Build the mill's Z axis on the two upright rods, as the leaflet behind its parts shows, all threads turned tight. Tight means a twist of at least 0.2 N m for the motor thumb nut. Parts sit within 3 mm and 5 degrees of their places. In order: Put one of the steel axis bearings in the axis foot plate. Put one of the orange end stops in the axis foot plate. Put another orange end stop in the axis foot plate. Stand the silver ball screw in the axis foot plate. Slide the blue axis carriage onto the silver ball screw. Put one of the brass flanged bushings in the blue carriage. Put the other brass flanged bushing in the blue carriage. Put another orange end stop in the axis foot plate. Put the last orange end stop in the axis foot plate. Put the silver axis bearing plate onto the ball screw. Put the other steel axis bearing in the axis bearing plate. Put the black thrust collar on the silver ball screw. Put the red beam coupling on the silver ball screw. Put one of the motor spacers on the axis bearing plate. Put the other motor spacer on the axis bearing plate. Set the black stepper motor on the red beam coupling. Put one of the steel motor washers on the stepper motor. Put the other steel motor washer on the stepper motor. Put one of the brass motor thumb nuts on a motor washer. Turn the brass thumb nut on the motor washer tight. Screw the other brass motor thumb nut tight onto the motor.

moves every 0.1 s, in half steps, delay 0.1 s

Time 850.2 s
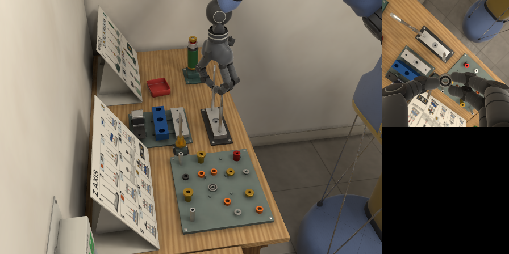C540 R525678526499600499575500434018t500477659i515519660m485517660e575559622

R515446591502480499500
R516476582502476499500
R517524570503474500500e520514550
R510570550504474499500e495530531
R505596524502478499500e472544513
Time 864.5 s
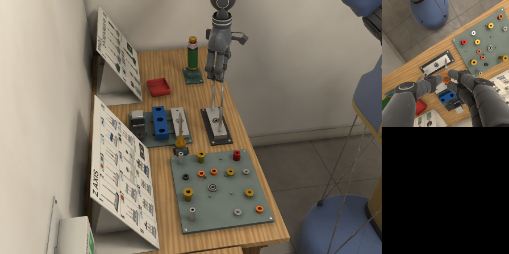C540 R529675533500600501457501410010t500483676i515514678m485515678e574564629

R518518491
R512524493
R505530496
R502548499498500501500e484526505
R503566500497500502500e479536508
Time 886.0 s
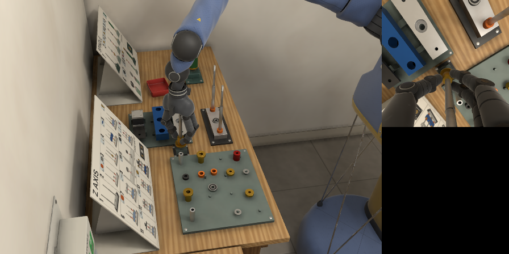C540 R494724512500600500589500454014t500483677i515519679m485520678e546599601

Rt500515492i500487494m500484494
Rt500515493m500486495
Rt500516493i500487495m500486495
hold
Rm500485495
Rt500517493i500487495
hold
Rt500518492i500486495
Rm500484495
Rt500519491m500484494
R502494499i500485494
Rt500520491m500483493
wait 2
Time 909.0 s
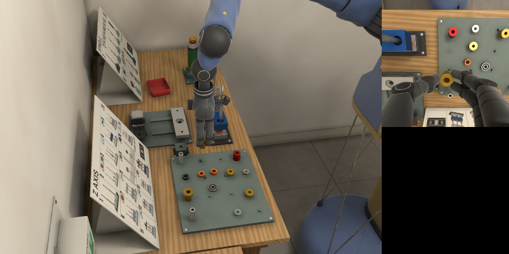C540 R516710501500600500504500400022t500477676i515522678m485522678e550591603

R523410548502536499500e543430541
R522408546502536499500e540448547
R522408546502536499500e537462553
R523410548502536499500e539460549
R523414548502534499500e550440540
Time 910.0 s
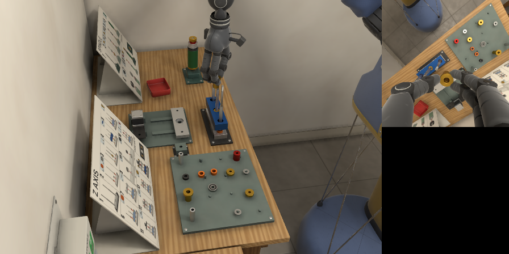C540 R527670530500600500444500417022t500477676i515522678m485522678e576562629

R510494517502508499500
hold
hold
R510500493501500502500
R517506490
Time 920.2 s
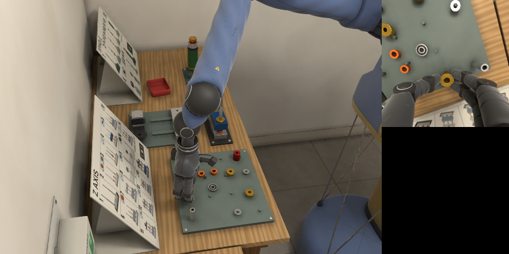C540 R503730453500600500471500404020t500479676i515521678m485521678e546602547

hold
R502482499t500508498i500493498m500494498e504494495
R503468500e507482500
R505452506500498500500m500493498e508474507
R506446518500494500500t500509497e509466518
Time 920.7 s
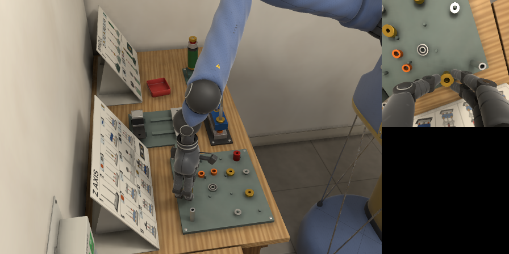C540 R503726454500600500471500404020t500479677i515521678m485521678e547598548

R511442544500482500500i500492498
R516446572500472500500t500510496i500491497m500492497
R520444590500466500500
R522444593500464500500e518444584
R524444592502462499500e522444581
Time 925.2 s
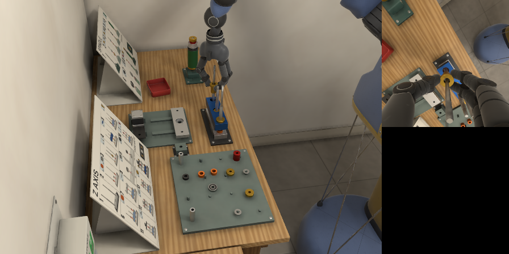C540 R525706564500600497589499454019t500479676i515521678m485521677e578586656

R504508505470500507500e544570592
R504506505463500507500e559576603
R504506502460500507500
R503508500462500506500
R503508500465500506500e562600586
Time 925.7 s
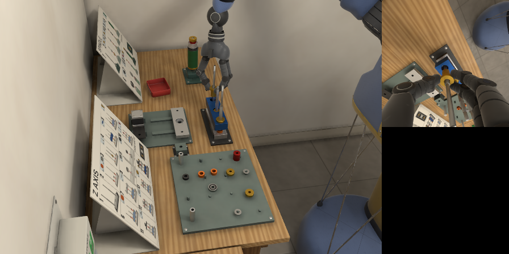C540 R525709565495595468589490456019t500479676i515520678m485521678e591604679

R503506500474500505500e548586564
R503512500
R502510499496496501500
R502508499498490501500i500494498
R502502499498484501500
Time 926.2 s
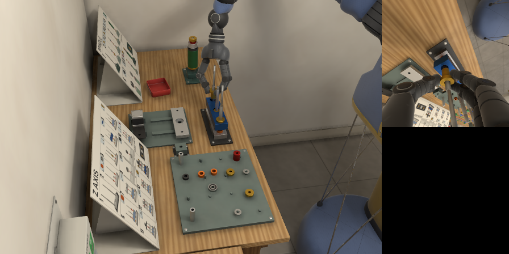C540 R525712565494590457591487460018t500480676i515519677m485521678e596615687

R500502500498484501500
R502502499500496500500
R504502499500516500500
R506502501500528500500
R506502501500532500500
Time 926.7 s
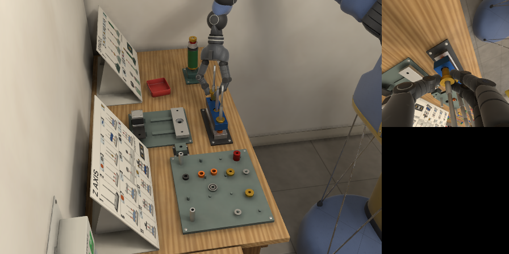C540 R525713565492590457589487457018t500480676i515519677m485522678e597616688

hold
R502502499500496500500e499500498
R502500499500486500500e495494494
R502498499500490500500
hold
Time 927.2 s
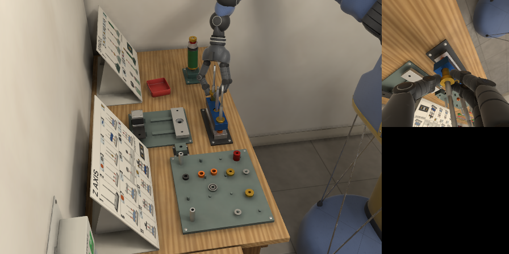C540 R525714565492590457588487455018t500480676i515519677m485522678e597616688

hold
R502502499
R503506498
R503510498i500495499m500490497
R503510498t500505498i500498499m500493498
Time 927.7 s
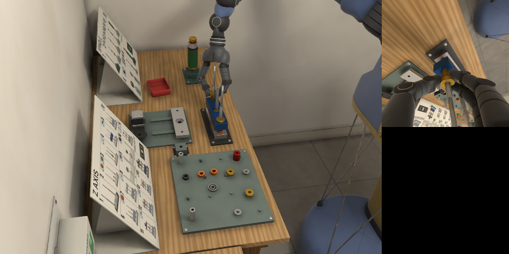C540 R525716564492590457589487456015t500481676i515517677m485521677e597617688

R502504499t500501500i500499500m500498500
Rt500499500i500502500m500501500
Rt500497500i500503500m500503500
Rt500496500i500504500m500504500
Rt500495500i500505500m500505500
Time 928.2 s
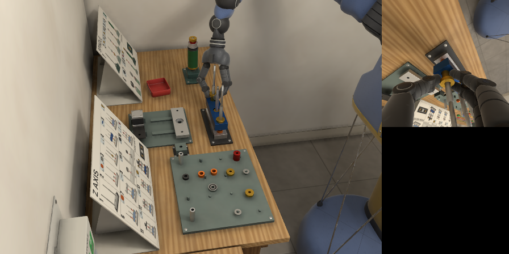C540 R525717565492590457589487455021t500478676i515520677m485524678e596617688

Rt500490500i500510501m500507500
Rt500490500i500511501m500505500
Rt500490500m500502500
Rt500497500i500502500
Rt500501500
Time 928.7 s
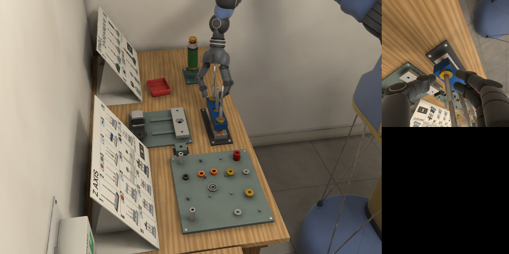C540 R525717565492590457589487455042t500466676i515531678m485530678e596617688

hold
Ri500499500
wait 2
R510490510
R518480524
R525464537
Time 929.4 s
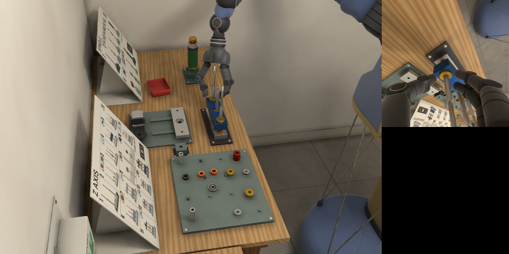C540 R527715567492590457589487455039t500469676i515530678m485530678e599618690

R528448541502502499500t500503500i500496500m500496500
R521420529506506498500e534480515
R510398510508510497500t500503500i500496500m500496500e513460498
R502384496510512497500t500503500i500497500e498446484
R502384489512512496500t500501500e489438476
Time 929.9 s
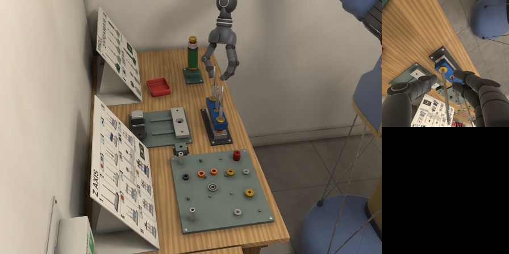C540 R530694574490592461585488449031t500472676i515525678m485526678e606611693

R500386473512512496500t500501500m500499500e477428462
R497394452511514494500t500501500i500499500m500498500e463422447
R495414426512516493500t500505499i500496499m500496499e446414428
R494438405514516495500t500500501i500499500m500499500
R492464389512514496500t500503499i500497499m500497499
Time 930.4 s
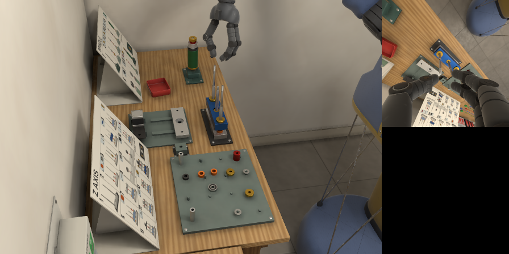C540 R529670560489596473577491437025t500475676i515522677m485523677e595590677

R491484384509514496500t500498501i500502501m500502501e425444399
R493496383508514497500t500499501e428450394
R493502383508512497500e431458390
R494516385508512497500e430472385
R494530388508514494500e431482384
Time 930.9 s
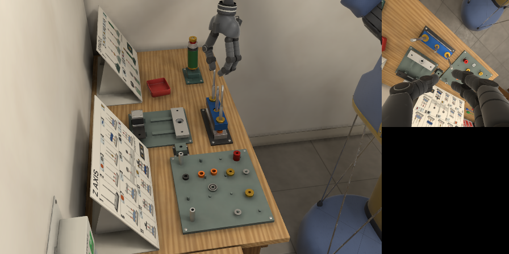C540 R527670529490598482568494427028t500474677i515524678m485524678e576576646

R494548398508514494500
R494562405506514495500
R495576416506512495500
R497586425508512497500e442532406
R497590432508512497500e448538409
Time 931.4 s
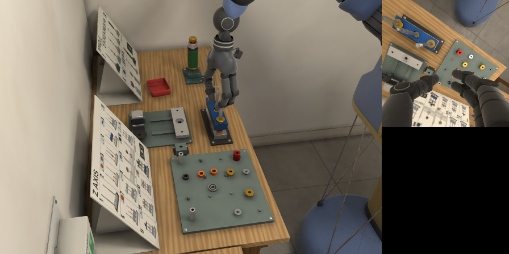C540 R525689506494599491559497419028t500474677i515524678m485524678e559579616

R498592434506512495500e450546413
R497594435506512495500e452554411
R497594435506512495500e456558413
R496590438505512496500e461560417
R497582442505512496500e467558422
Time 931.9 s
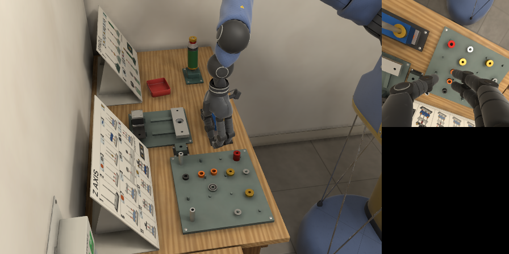C540 R524714488498600498549499413028t500474677i515524678m485524678e548592591

R501560457503508498500e477546442
R501540472502506499500e485532464
R500516487
hold
hold
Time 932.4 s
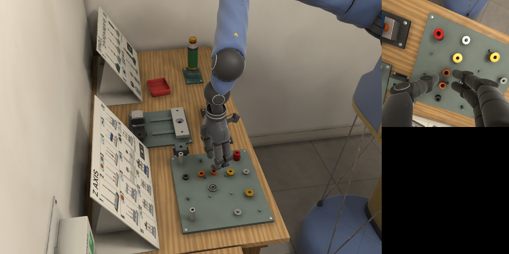C540 R524724482500600500545500411028t500474677i515524678m485524678e544598582

hold
R502512499
R502528499
R502542499
R500544500
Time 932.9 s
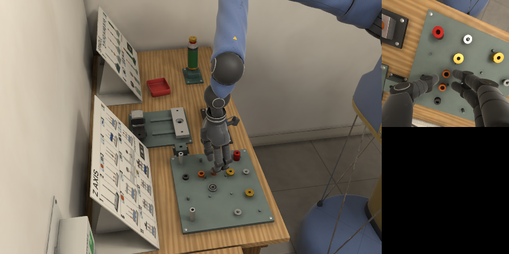C540 R524729482500600500545500411028t500474677i515524678m485524678e543602581

R502536499
R502522499
hold
hold
Rt500505500i500495500m500495500
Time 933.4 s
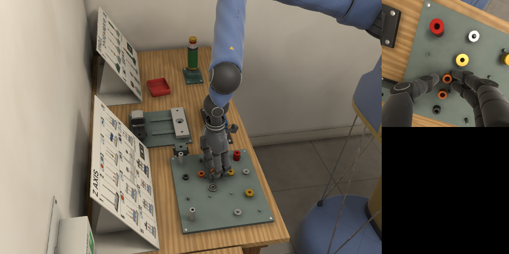C540 R523735482500600500545500411028t500474677i515524678m485524678e542605581

hold
Rt500506500i500495500m500495500
Rt500506500i500494500m500494500
R503500498t500506500i500495500m500495500
Rt500506500i500494500m500494500
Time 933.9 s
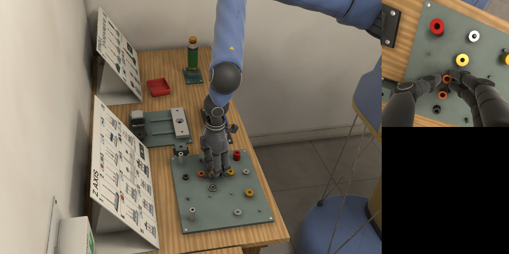C540 R523735482500600500545500411013t500481677i515517678m485517678e542605581

Rt500501500i500494500m500494500
Rt500503499i500498499m500498499
Rt500507497i500496498m500496498
Rt500512495i500494496m500494496
Ri500493497
Ri500492497m500493497
hold
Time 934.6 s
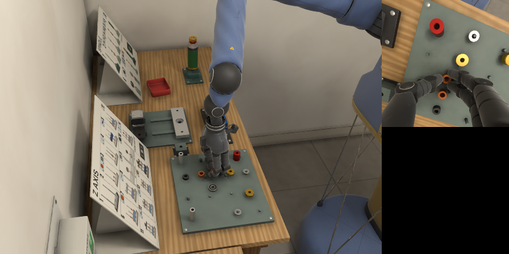C540 R524735482500600500545500411009t500483676i515515678m485515677e542605581

hold
R502484499
R500468500e505482504
R498448511500506500500e511468514
R496434528502516499500
R490422547500526500500
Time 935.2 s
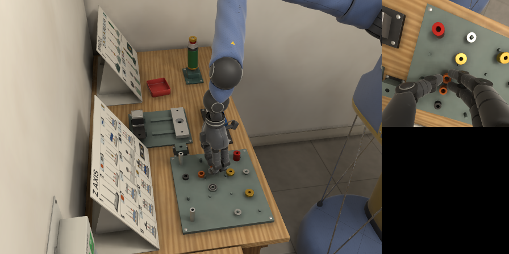C540 R523728484500600500542500409009t500483676i515515678m485515677e544599585

R485414564500532500500
R484410569502534499500e525460571
R484408569502534499500e531452565
R486408568502536499500e541430555
R486408568502536499500e544432552
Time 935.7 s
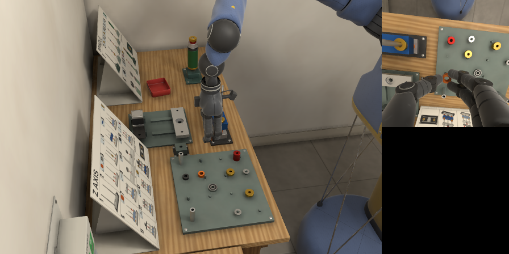C540 R519705501500600500514500401009t500483676i515515678m485515677e552586603

R488410568502536499500e542444553
R494414572502536499500e550438550
R508418571502538499500e553440555
R525426571502538499500e548460564
R541440569502536499500e552462566
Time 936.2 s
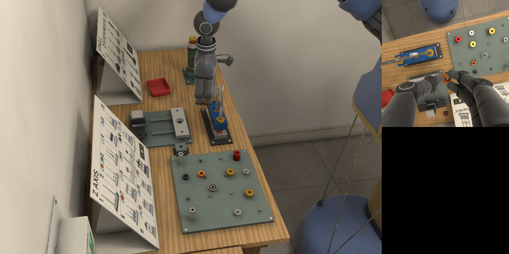C540 R517683520500600499479499402009t500483676i515515678m485515677e565571619

R553452565502534499500e557458560
R549468546502526499500e543472545
R536482525502516499500
R518494511
hold
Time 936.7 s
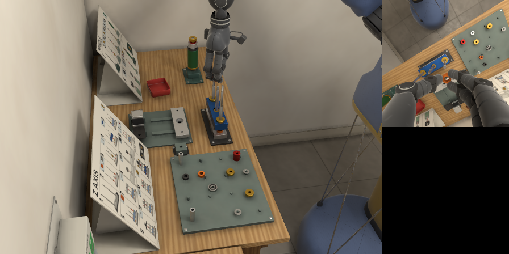C540 R528674533500600500457499410009t500483676i515515678m485515677e575564630

hold
hold
hold
hold
R510502493502500499500
R519508488503500498500
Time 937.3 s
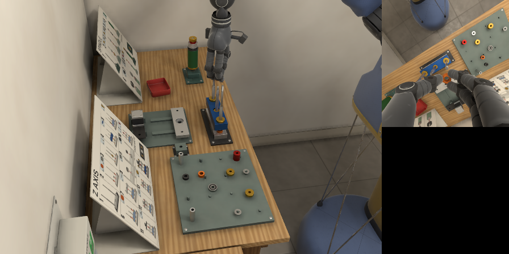C540 R528674533501600500457501410009t500483676i515515678m485515677e575564630

R523516488503500498500
R520522490503500498500
R511526494
R505530496
R503548498498500501500e482528506
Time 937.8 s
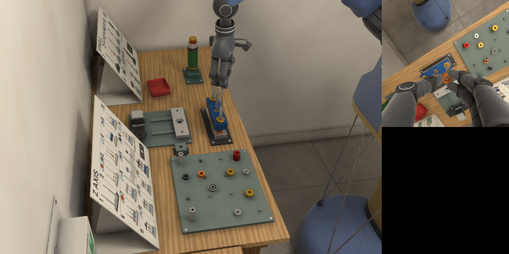C540 R532681532502600502457503410009t500483676i515515678m485515677e572567628

R503570500497500502500e477538509
R503580500497500502500e474546512
R503576500498500504500e473548510
R503558498e480536507
R504542499
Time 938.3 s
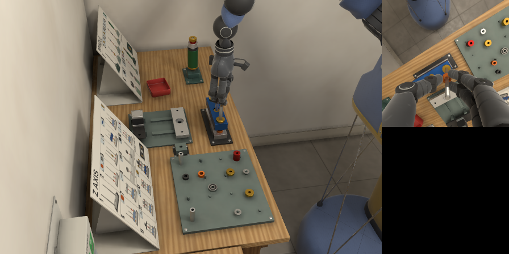C540 R532700532500600501457501410009t500483676i515515678m485515677e566576628

R504530499499500506500
R504524499500500513500
R506516498501500524500
R508510497501500534500
R509506496501500539500e504488492
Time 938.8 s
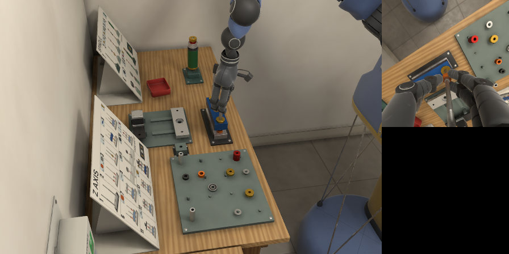C540 R532707532484599501458494409009t500483676i515515678m485514677e565578629

R509506496501500539500e500486483
R506508495503500538500t500508497m500500501e493490473
R505512496501500532500t500509497i500492497e488500467
R505526496500500520500
R502536496m500498499
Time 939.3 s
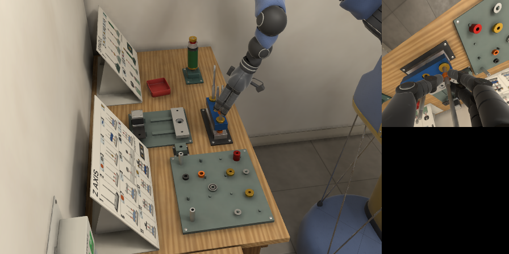C540 R533710532457590501461483409007t500484676i515513677m485512678e563576622

R500534497m500497498
R500522497t500507497i500495498m500497499
R500510497t500502499i500498499m500499500
Rt500499500i500501500m500501501
Rt500498500i500502500m500503500
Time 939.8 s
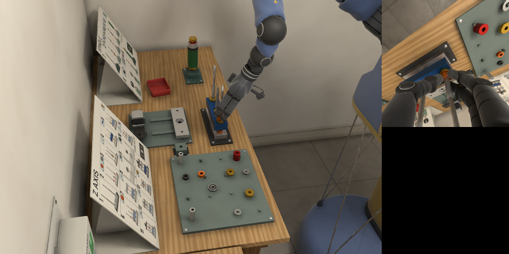C540 R533715531456590501462482409009t500482677i515514677m485513678e561579621

Rt500497500i500504500m500504500
Rt500497500i500505500m500505500
Rt500493499i500508500m500508500
Rt500495500i500506501
Rt500497500m500505500
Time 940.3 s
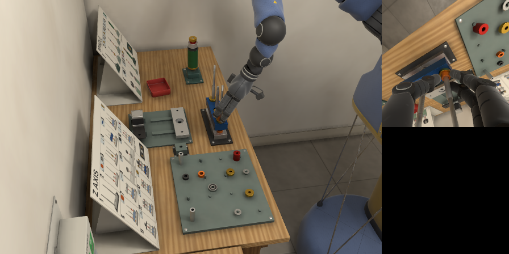C540 R532715531456590501462482409023t500475676i515522678m485521678e560580621

hold
Ri500501500
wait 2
R514490492
R527482483
R540476470e502474466
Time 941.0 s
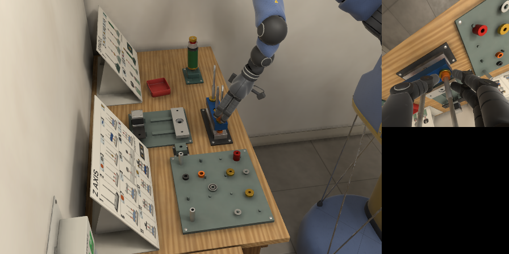C540 R535714530456590501462482409026t500475676i515523678m485523678e561578619

R545476459502494499500t500499500i500501500m500502500
R530486450501482494500
R513502448502470489500
R498512447500464487500
R493514443500462487500e486530511
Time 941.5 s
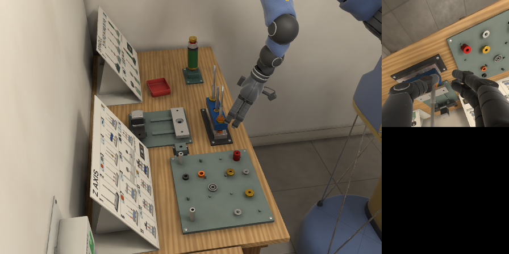C540 R541712518462592495478486404028t500474676i515524678m485525678e559577614

R490512443500462487500e487526502
R490510443503462488500
R485512446503464488500
R480512450504464489500
R477512452504462489500
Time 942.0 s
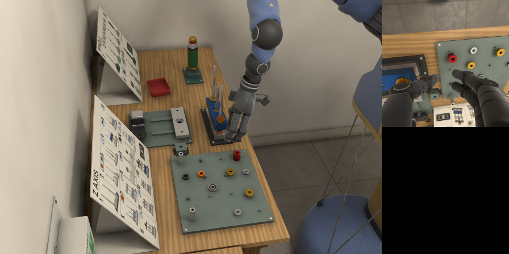C540 R537716503477596488510490401028t500474676i515524678m485525678e555583609

R474512452504462489500
R470510453506464491500e484514462
R467510455507464492500e486508451
R465508456508462491500e487508445
R463508460508464491500e485510444
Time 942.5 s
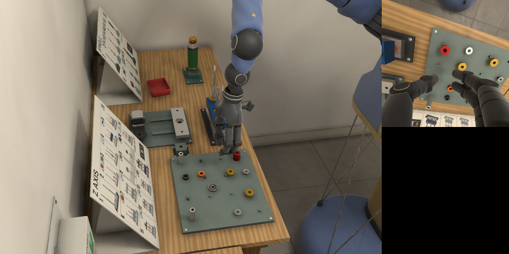C540 R529720491490599489543494410028t500474676i515524678m485525678e551585597

R459508461510464493500e487508435
R454508462509464496500e489504428
R453508463509462496500
R452506466510464497500
R459506471510470497500
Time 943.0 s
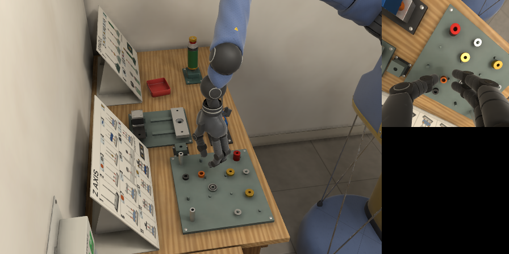C540 R517723482499600496570498429028t500474676i515524678m485525678e549586578

R469504478509476498500
R483500488
R496498495501496502500
hold
hold
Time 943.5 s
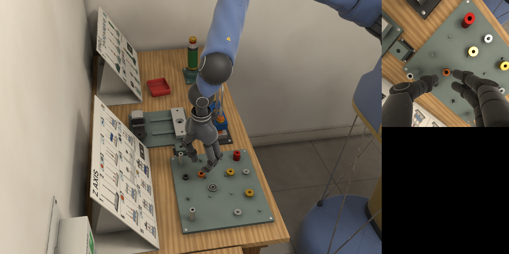C540 R513724479500600500577500437028t500474676i515524678m485525678e549586570

R502514499
R502530499
R503544500e488530491
R502544499e487530490
R502536499e488528491
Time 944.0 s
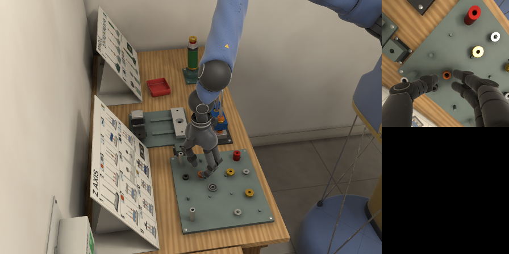C540 R513732479500600500577500437028t500474676i515524678m485525678e547591569

R502522499
hold
hold
Rt500504500i500495500m500496500
hold
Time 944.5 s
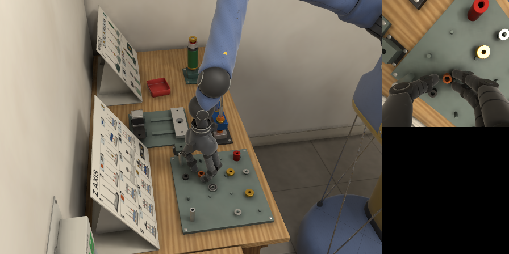C540 R513735479500600500577500437027t500474676i515524678m485524678e546593568

Rt500504500i500495500m500496500
Rt500504500i500495500m500496500
Rt500504500i500495500m500496500
Rt500504500i500495500m500496500
Rt500505500i500495500m500496500
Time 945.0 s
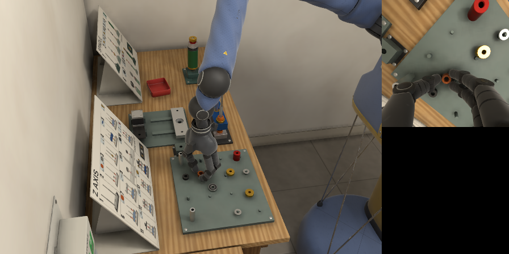C540 R513735479500600500577500437015t500480676i515516678m485518678e546593568

Ri500495500m500496500
Rt500499500i500499500m500499500
Rt500503499i500497499m500498499
Rt500507497i500495498m500495498
Rt500511496i500493497m500493497
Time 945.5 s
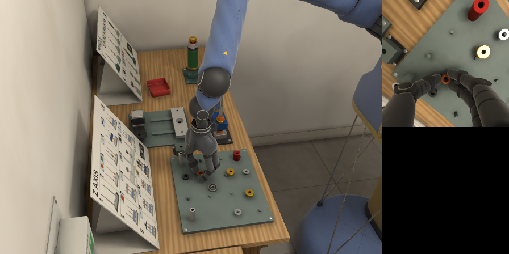C540 R513735479500600500577500437011t500481677i515513678m485516678e546593568

Rt500510496
Rm500493498
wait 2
R502486499
R501470502
R499452516
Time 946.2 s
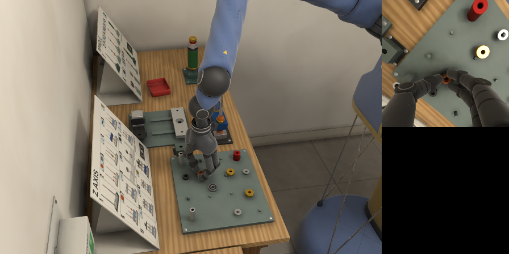C540 R513733479500600500577500437009t500483676i515512678m485516678e547591569

R497442532500498500500
R492434556500496500500e520456550
R489430573500494500500e522456566
R486428582500492500500e514480586
R486430585502494499500e514488589
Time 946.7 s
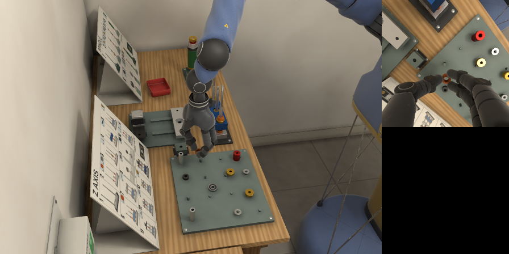C540 R510716495499600500580500440009t500483676i515512678m485516678e552581586

R486430585502494499500e523476578
R489428583502494499500e531464569
R498430584502494499500
R504432586502494499500e529488586
R512436590502492499500e530496590
